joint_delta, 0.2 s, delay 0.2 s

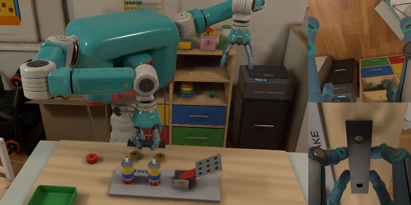R joints 93 50 -75 95 97 -89 -34, 496 -164 71, 0 -1 -100, -14 99 0, 38, tips 0 -26 122, 25 0 122, 0 26 122, -26 0 122. L joints 93 91 -61 126 -64 98 -31, 353 322 182, 0 0 -100, 0 -100 0, 126, tips 0 73 123, 73 0 123, 0 -73 123, -73 0 123. Torso joints 297. Camera 1215 -562 684, -75 44 -50, 52 86 -2

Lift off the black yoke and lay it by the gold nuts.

R489497497504491509503485t500510496i486500494m500486495r513500495
